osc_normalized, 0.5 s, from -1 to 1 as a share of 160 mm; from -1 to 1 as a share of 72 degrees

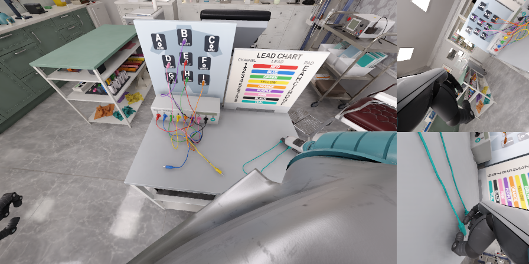R 156 -646 2, 0 -53 -85, 100 1 0, 13, tips 17 27 106, 18 67 107, 6 44 74. L 429 338 182, 55 -6 -83, -71 50 -50, 13, tips 18 -27 107, 17 -67 108, 7 -43 74. Base. Head -33 52. Camera 117 -41 599, 51 -34 -79, -55 -84 0

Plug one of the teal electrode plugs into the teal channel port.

[0.008, -0.002, -0.042, 0.000, 0.000, 0.000, 0.73, 0.000, 0.000, 0.000, 0.000, 0.000, 0.000, 0.000, 0.000, 0.000, 0.000, 0.000, 0.000, 0.000, 0.000, 0.000, 0.74, 0.000, 0.000, 0.000, 0.000, 0.000, 0.000, 0.000, 0.000, 0.000, 0.000, 0.000, 0.000, 0.000, 0.000]
